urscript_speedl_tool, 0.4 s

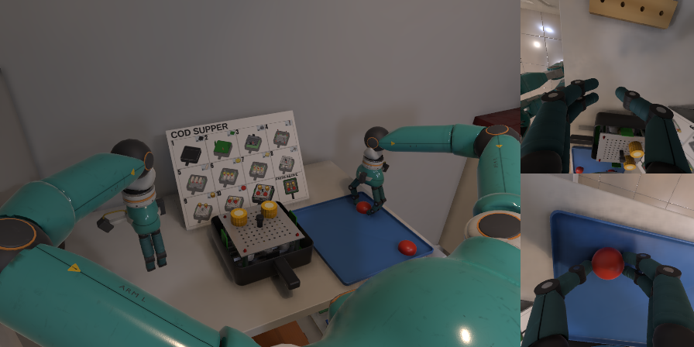R 336 691 948, -1 100 0, 64 0 -77, 40, tips 0 -29 145, 12 29 146, -12 29 147. L -225 548 566, 1 100 0, -48 0 88, 24, tips 0 20 145, 12 -20 147, -12 -20 146. Base. Camera 712, 0 52 86, 100 0 0

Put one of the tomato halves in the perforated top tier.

speedl(in_tool([-0.001, 0.000, -0.082, 0.00, 0.00, 0.00]), a=5) # right
rq_move(207) # right
set_thumb([0.000, 0.006, -0.001]) # right
set_index([0.000, -0.006, -0.001]) # right
set_middle([0.000, -0.006, -0.001]) # right
speedl(in_tool([0.000, 0.000, 0.000, 0.00, 0.00, 0.00]), a=5) # left
rq_move(207) # left
set_thumb([0.000, 0.000, 0.000]) # left
set_index([0.000, 0.000, 0.000]) # left
set_middle([0.000, 0.000, 0.000]) # left
set_base([0.000, 0.000, 0.000])
